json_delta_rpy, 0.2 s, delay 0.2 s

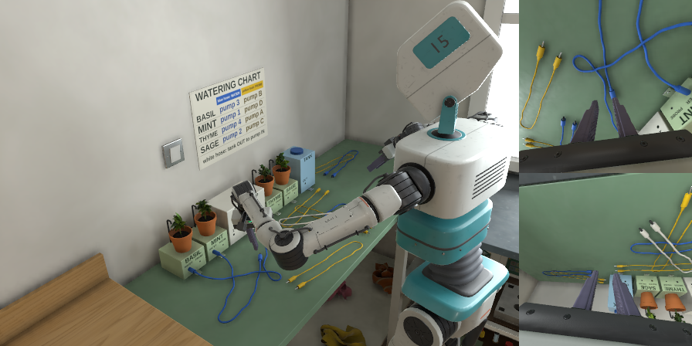R 476 -230 175, 67 0 -74, 0 100 0, 32. L 484 361 72, 9 -28 -96, 73 67 -13, 31. Base. Camera -502 1090 955, 72 -54 -44, -62 -78 -6

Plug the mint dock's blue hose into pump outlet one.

{"left": {"position": {"x": 3.6, "y": 1.3, "z": -4.4}, "rotation": {"roll": 0.0, "pitch": -4.0, "yaw": 4.6}}}
